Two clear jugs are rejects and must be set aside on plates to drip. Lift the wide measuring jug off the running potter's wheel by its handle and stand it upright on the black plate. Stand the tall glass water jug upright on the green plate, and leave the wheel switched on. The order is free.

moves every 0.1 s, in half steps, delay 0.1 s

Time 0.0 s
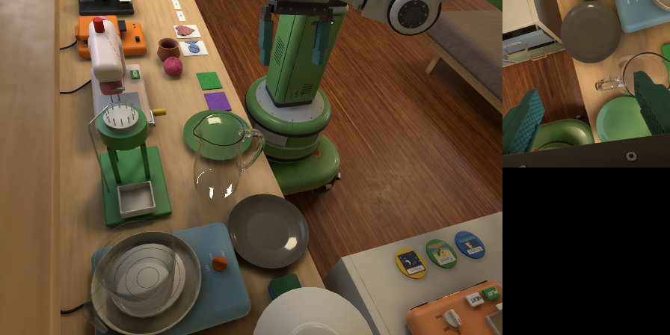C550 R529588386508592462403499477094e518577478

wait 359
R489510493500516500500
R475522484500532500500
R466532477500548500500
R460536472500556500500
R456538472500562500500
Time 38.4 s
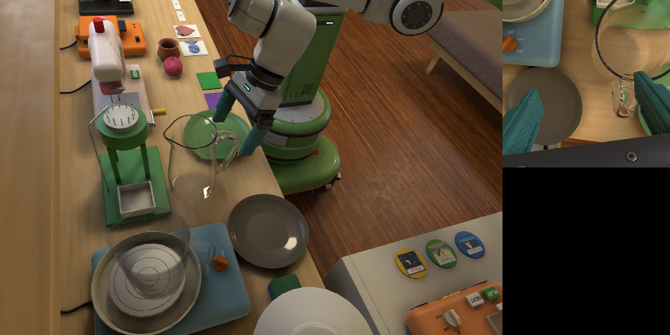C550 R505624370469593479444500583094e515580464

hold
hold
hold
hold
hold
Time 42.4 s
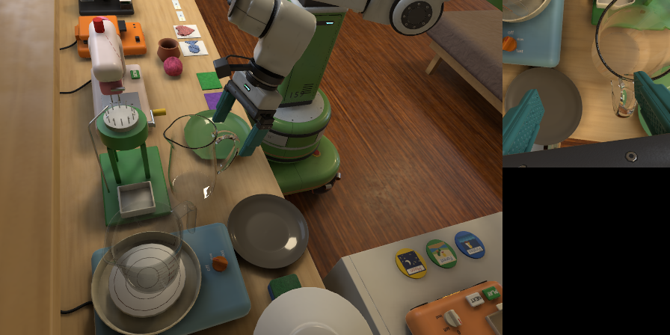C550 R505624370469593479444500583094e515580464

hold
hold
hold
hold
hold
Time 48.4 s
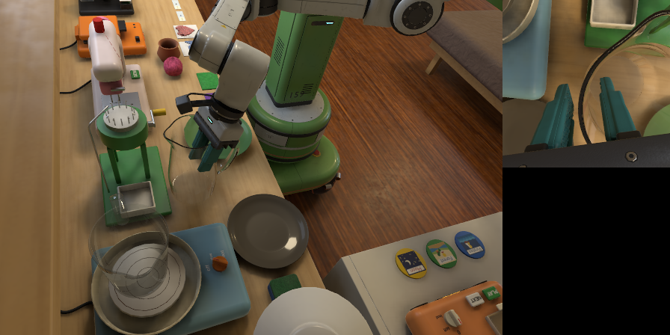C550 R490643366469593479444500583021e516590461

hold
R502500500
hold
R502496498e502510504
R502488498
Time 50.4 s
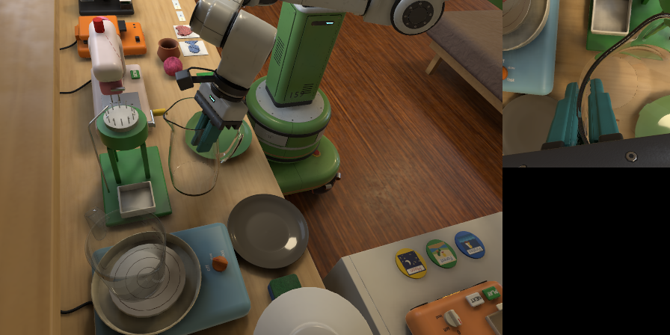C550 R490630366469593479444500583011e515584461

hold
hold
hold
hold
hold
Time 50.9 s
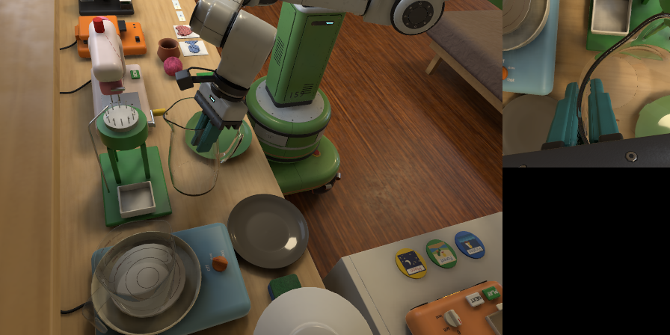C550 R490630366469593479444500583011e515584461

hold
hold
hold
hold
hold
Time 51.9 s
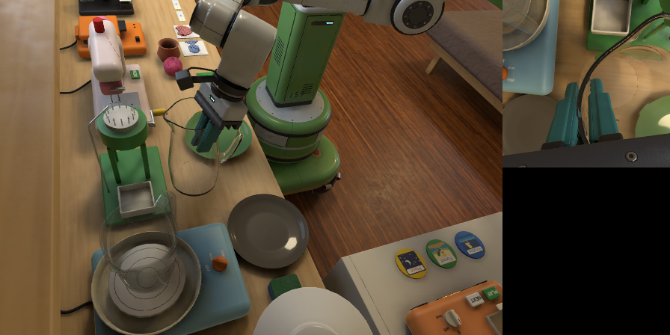C550 R490630366469593479444500583011e515584461

hold
hold
hold
hold
hold
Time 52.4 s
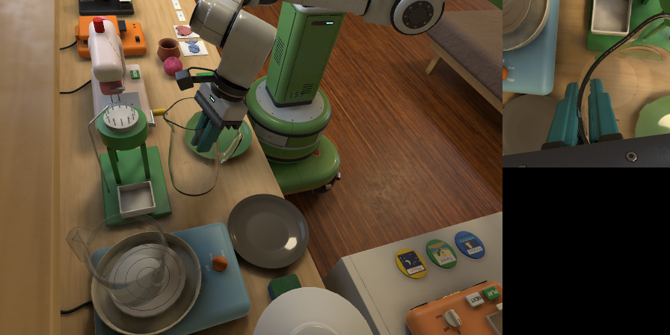C550 R490630366469593479444500583011e515584461

hold
hold
hold
hold
hold
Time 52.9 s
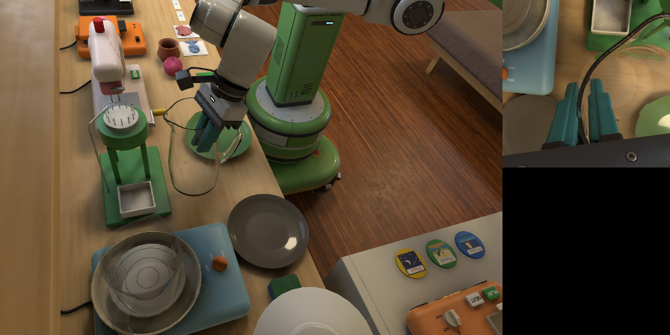C550 R490630366469593479444500583011e515584461

hold
hold
hold
hold
hold
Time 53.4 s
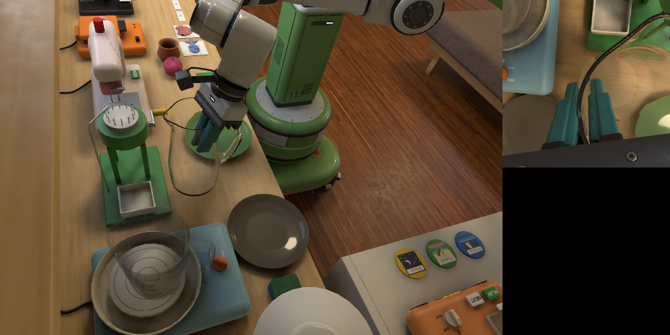C550 R490630366469593479444500583011e515584461

hold
hold
hold
hold
hold
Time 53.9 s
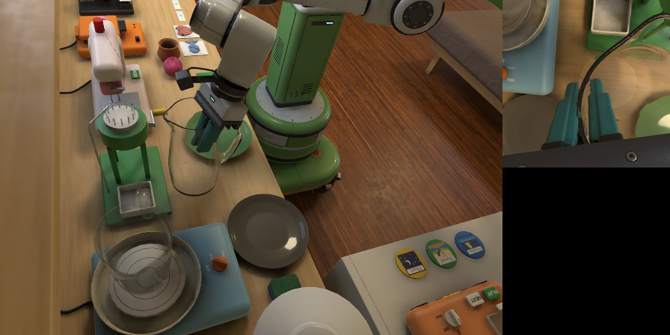C550 R490630366469593479444500583011e515584461

hold
hold
hold
hold
hold
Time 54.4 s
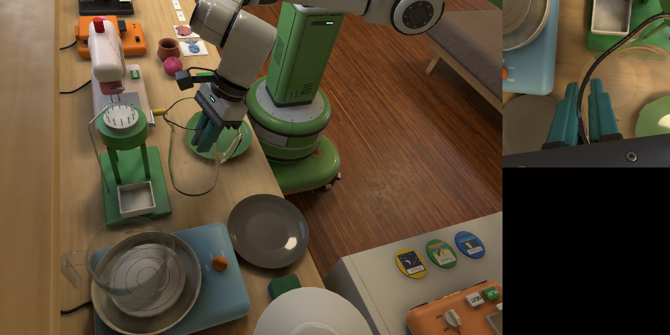C550 R490630366469593479444500583011e515584461

hold
hold
hold
hold
hold
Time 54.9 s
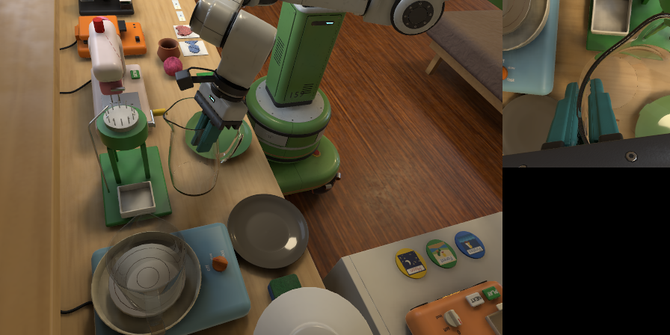C550 R490630366469593479444500583011e515584461

hold
hold
hold
hold
hold
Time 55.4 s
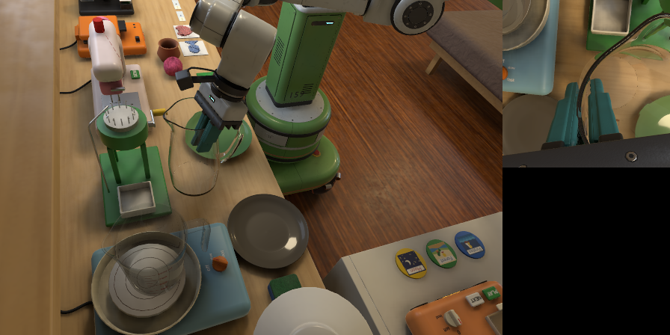C550 R490630366469593479444500583011e515584461

hold
hold
hold
hold
hold
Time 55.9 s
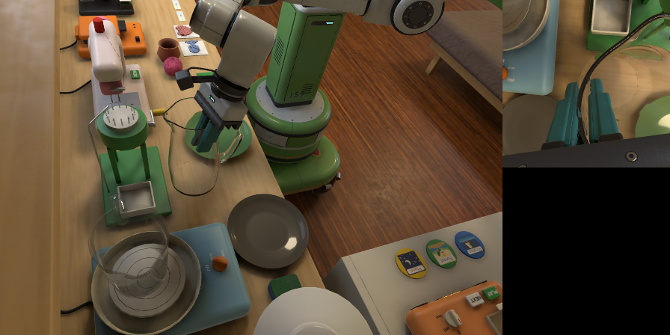C550 R490630366469593479444500583011e515584461

hold
hold
hold
hold
hold
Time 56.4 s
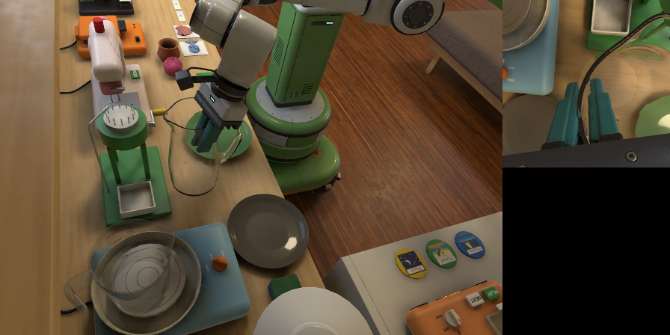C550 R490630366469593479444500583011e515584461

hold
hold
hold
hold
hold
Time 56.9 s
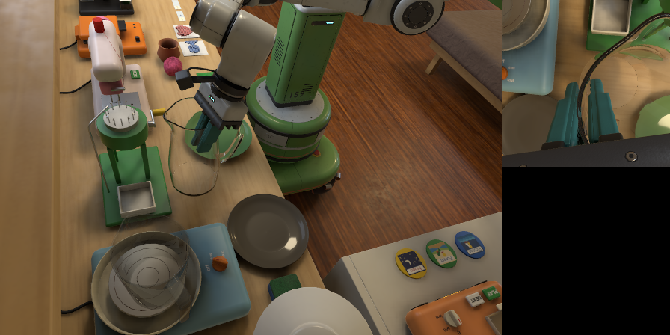C550 R490630366469593479444500583011e515584461

hold
hold
hold
hold
hold
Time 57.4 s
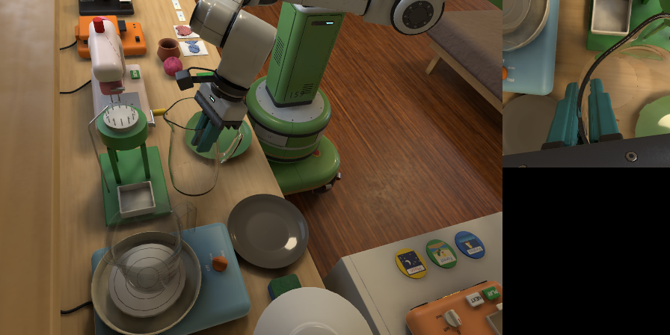C550 R490630366469593479444500583011e515584461

hold
hold
hold
hold
hold
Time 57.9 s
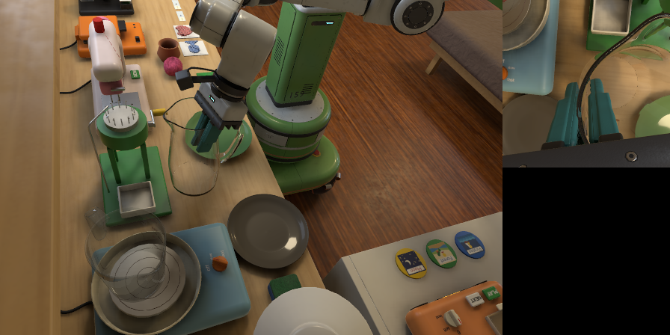C550 R490630366469593479444500583011e515584461

hold
hold
hold
hold
hold
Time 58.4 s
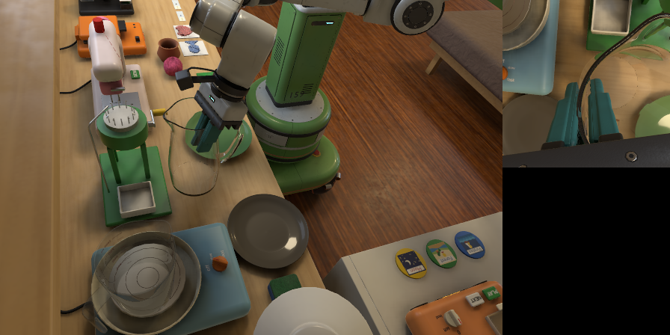C550 R490630366469593479444500583011e515584461

hold
hold
hold
hold
hold
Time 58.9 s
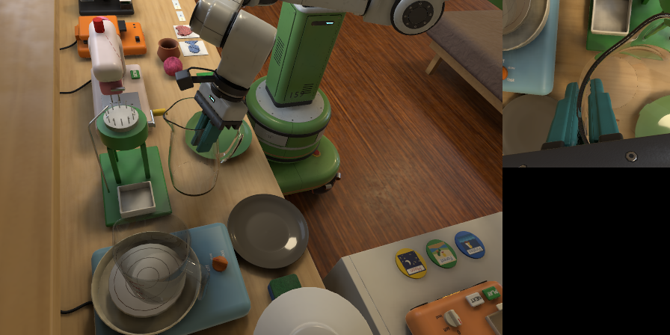C550 R490630366469593479444500583011e515584461

hold
hold
hold
hold
hold
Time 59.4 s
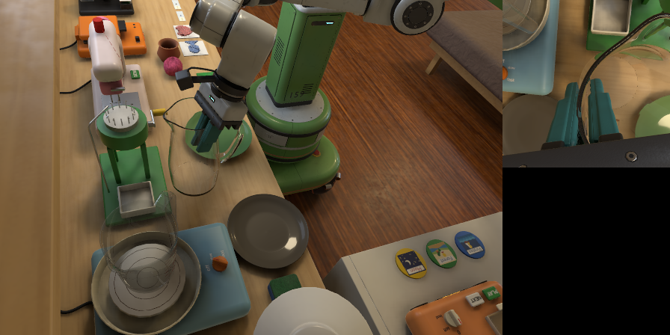C550 R490630366469593479444500583011e515584461

hold
hold
hold
hold
hold
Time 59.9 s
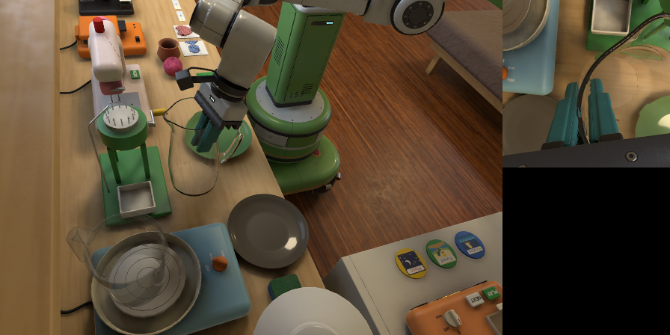C550 R490630366469593479444500583011e515584461

hold
hold
hold
hold
hold
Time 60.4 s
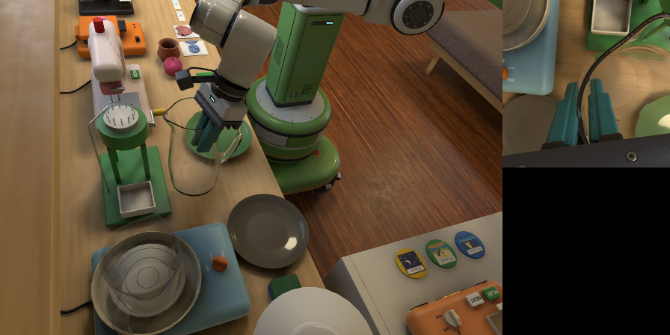C550 R490630366469593479444500583011e515584461

hold
hold
R508494525
R515494552504500500500
R521492578
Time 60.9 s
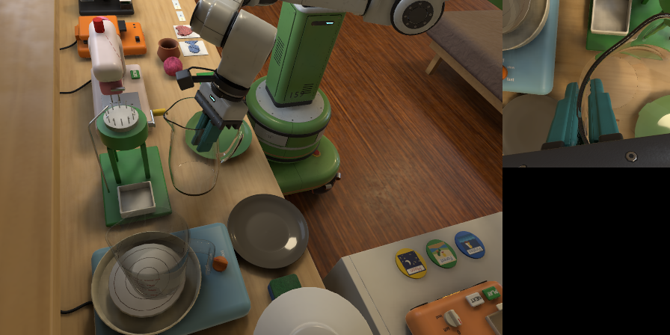C550 R491630369468593479444500583011e516584465

R524492590
R527490601504500500500
R529490605506500501500
R529492605506500501500
R529494603506500501500
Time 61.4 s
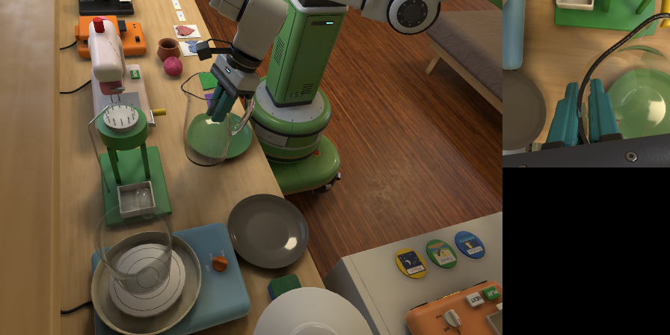C550 R498628396468593481444498583011e522584489

R528498593
R523508580504500498500
R513528551
R506544525504500500500
R503546506
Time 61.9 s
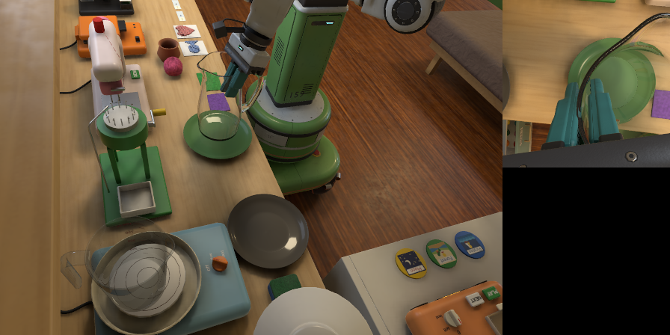C550 R502633413468593482444497583011e531588505

R502536502
R502524502
R500520502500500500540
R502510502500500500540
R500504500502500500540
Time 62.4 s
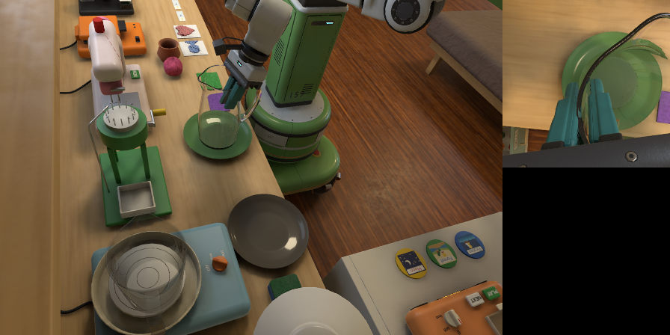C550 R502641413468593482444497583011e532592505

R500504500502500498540
R500500500500500498535
hold
hold
hold
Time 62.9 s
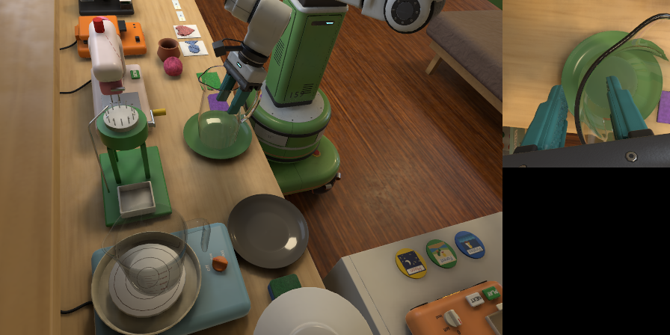C550 R502642413468593483444496583054e531592505

hold
hold
hold
hold
hold
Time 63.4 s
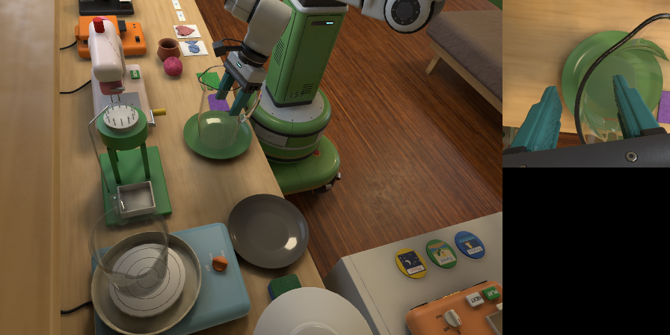C550 R502642413469593483444496583054e531592505

hold
hold
hold
hold
R500472500
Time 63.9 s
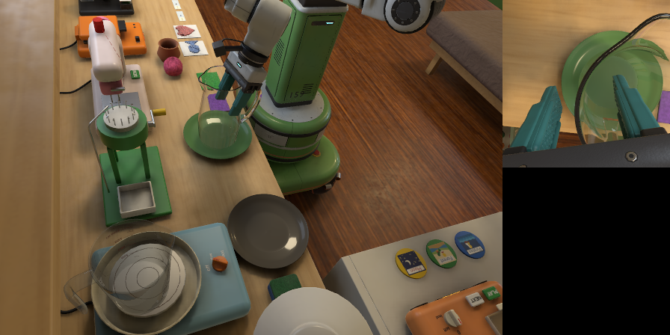C550 R502642413469593483444496583054e531592505

R500442500
R500414500e492458495
R501402494500500500540e489448491
R500394478
R498394456
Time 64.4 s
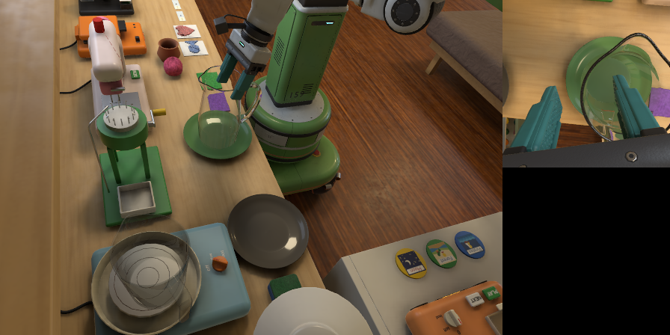C550 R502623412468593483444496583054e529580503

R498404432
R495418415500500502500
R495442397498500504500
R494466385493500507500
R495480379493500509500
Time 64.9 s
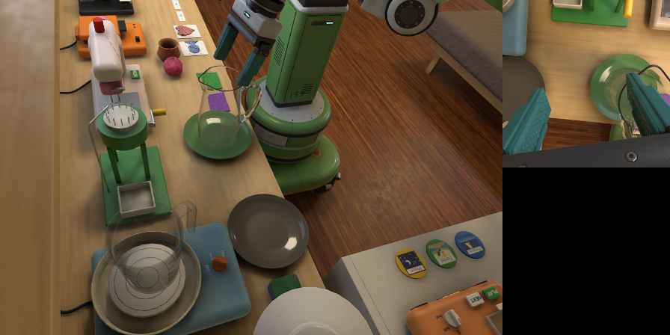C550 R502603392467593482444496583088e520566480

R495484379493502509500
R493486377493502507500
R493486377491500509500
R493486377491500509500
R493486379491500509500
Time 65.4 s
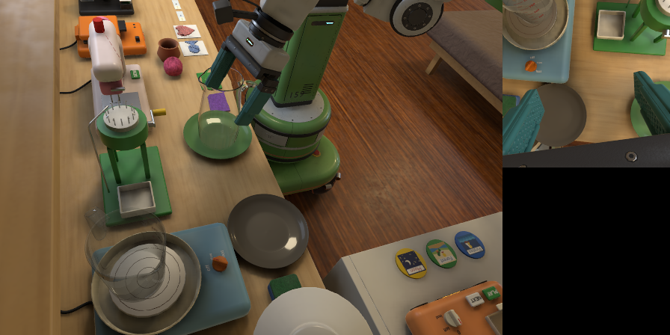C550 R500598360460589477445498584094e517562451

R493486379493502509500
R493486379493502509500
R492486383493500509500
R492488391493500509500
R495490401493500507500
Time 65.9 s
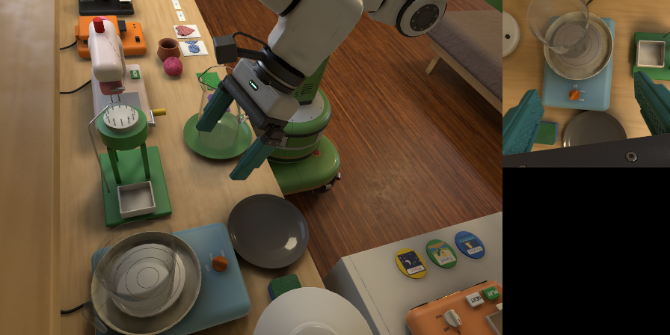C550 R499595328454584472446499584094e523560424

R496490411493500507500
R493490425493500505500
R494492435495500506500
R494496449
R497496462498500504500
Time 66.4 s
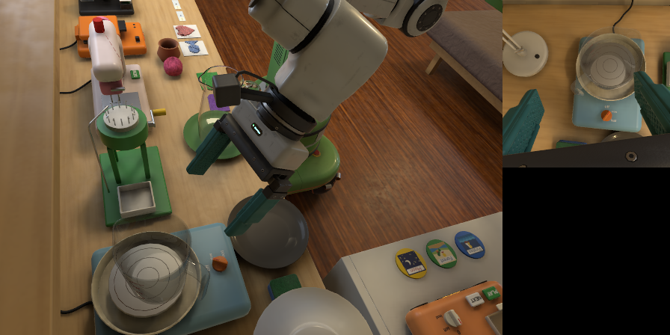C550 R498592306450581469447500585094e531559406

R496498480
hold
R498500500
hold
hold
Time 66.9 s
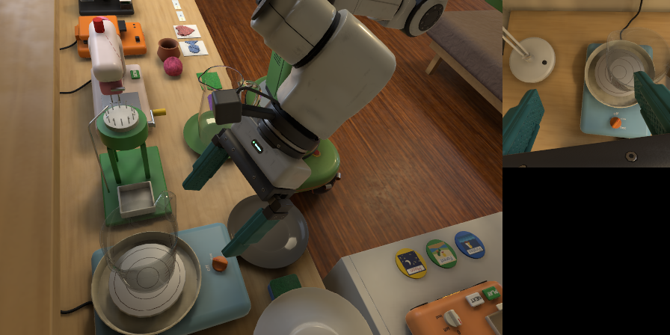C550 R498592304449580468447500585094e532560404

hold
hold
hold
hold
hold
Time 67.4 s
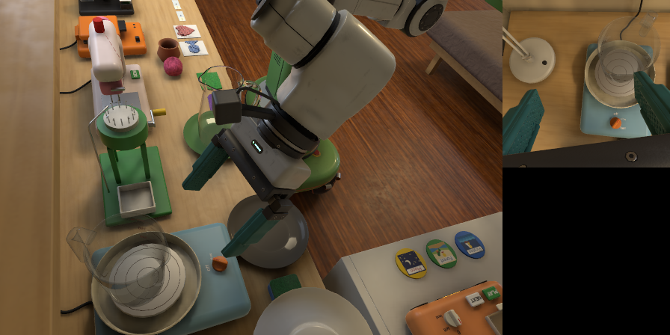C550 R498592304449580468447500585094e532560404

hold
hold
hold
hold
hold
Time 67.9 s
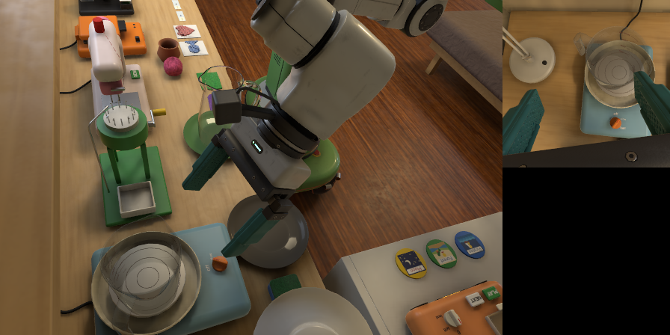C550 R498592304449580468447500585094e532560404

hold
hold
hold
hold
hold
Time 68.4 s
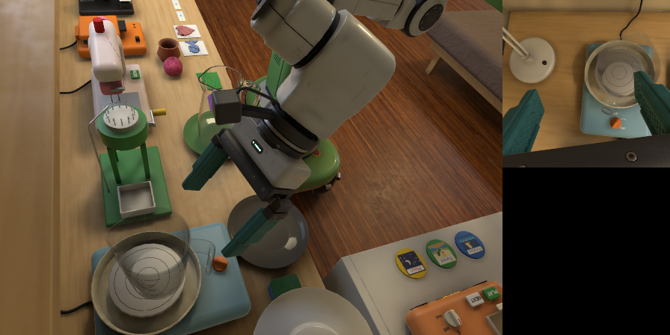C550 R498592304449580468447500585094e532560404

hold
hold
hold
hold
hold
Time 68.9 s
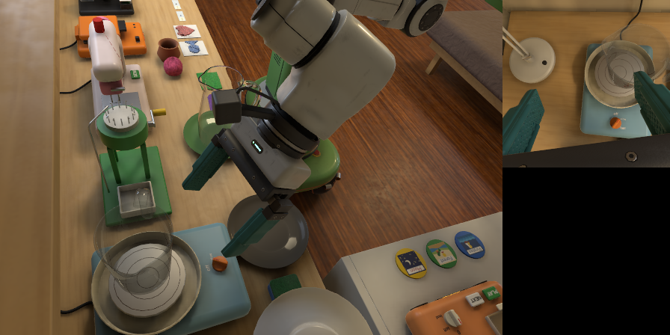C550 R498592304449580468447500585094e532560404

hold
hold
hold
hold
hold
